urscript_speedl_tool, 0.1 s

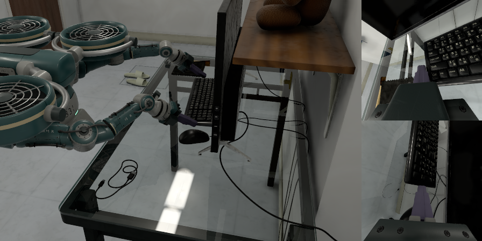R 41 690 1072, 73 58 36, 65 -75 -10, 0. L 100 686 1478, 74 64 20, -13 44 -89, 0. Camera 713, 0 53 85, 100 1 0

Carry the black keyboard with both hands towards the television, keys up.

speedl(in_tool([-0.014, -0.008, 0.005, 0.00, 0.00, 0.00]), a=5) # right
rq_move(254) # right
speedl(in_tool([-0.014, -0.002, 0.015, 0.00, 0.00, 0.00]), a=5) # left
rq_move(254) # left
